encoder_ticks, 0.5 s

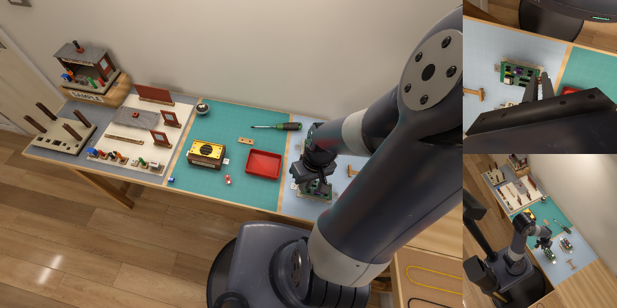R joints -6 23 124 -6 39 -19, 305 9 78, -11 -8 -99, -50 87 -2, 11. Torso joints 547. Base. Head 14 60. Camera 6 170 706, 49 12 -86, 24 -97 0
1984,2309,3464,1978,2496,1828,11,547,0,0,2048,2206,2727

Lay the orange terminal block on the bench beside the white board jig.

1907,2330,3468,1757,2517,1740,0,547,0,0,2048,2205,2727
